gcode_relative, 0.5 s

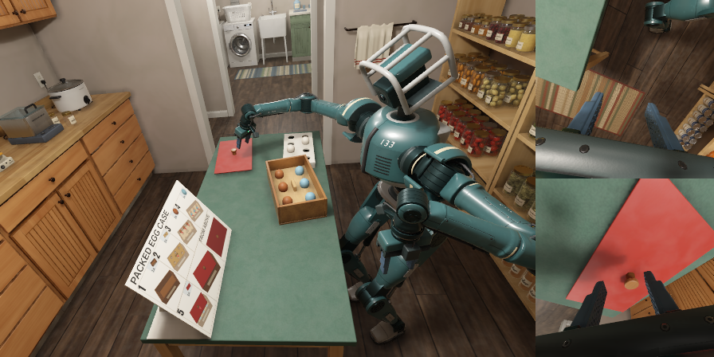R 496 -590 104, 21 -33 -92, 84 55 -1, 53. L 290 380 179, 0 0 -100, -99 15 0, 60. Base. Camera 685 765 839, -17 -79 -58, -95 29 -10

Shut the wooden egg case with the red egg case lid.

T1 G91 G1 X39.1 Y-60.4 Z-18.5 A-3.8 B-2.3 C-6.6 S53.4
